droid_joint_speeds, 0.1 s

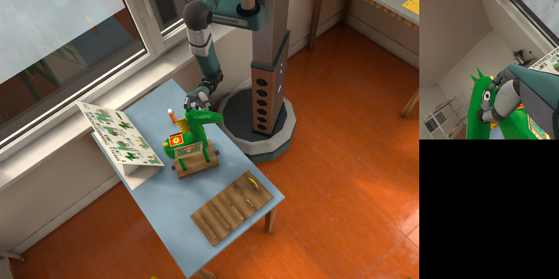R joints -91 86 105 -113 78, 19 539 1067, -60 80 4, 78 56 29, 18, tips 17 21 107, 18 63 108, 6 44 68. Torso joints 898. Base. Camera -427 1083 2108, 30 -38 -88, -91 -39 -14

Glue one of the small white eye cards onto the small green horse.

[0.00, -0.10, 0.15, 0.08, -0.03, 0.85, 0.000, 0.000, 0.000, 0.000, 0.000, 0.000, 0.000, 0.000, 0.000, 0.001, 0.000, 0.000, 0.00]
